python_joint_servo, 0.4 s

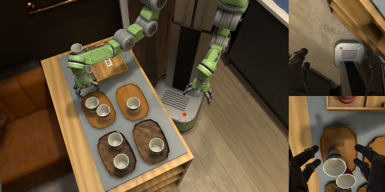R joints 20 21 59 29 125 141 -37, 579 -384 925, -1 0 -100, -79 62 0, 81, tips 18 -48 147, 18 48 147, -18 48 147, -18 -48 147. L joints -1 -60 88 88 112 157 -157, 337 193 896, 0 0 -100, 0 -100 0, 126, tips 18 74 147, 18 -74 147, -18 -74 147, -18 74 147. Torso joints 675. Base. Camera 1089 238 2048, -46 -24 -85, -42 91 -2
right.servo_j([0.356, 0.368, 1.031, 0.512, 2.175, 2.467, -0.651])
right.gripper.move(0.081)
right.move_thumb(0.018, -0.048, 0.147)
right.move_index(0.018, 0.048, 0.147)
right.move_middle(-0.018, 0.048, 0.147)
right.move_ring(-0.018, -0.048, 0.147)
left.servo_j([-0.015, -1.045, 1.534, 1.542, 1.951, 2.749, -2.747])
left.gripper.move(0.126)
left.move_thumb(0.018, 0.074, 0.147)
left.move_index(0.018, -0.074, 0.147)
left.move_middle(-0.018, -0.074, 0.147)
left.move_ring(-0.018, 0.074, 0.147)
torso.move(0.675)
base.move(0.000, 0.000, 0.000)

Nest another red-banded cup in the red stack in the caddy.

right.servo_j([0.255, 0.530, 0.847, 0.500, 2.232, 2.390, -0.528])
right.move_thumb(0.018, -0.049, 0.147)
right.move_index(0.018, 0.049, 0.147)
right.move_middle(-0.018, 0.049, 0.147)
left.servo_j([-0.015, -1.048, 1.534, 1.545, 1.951, 2.749, -2.747])
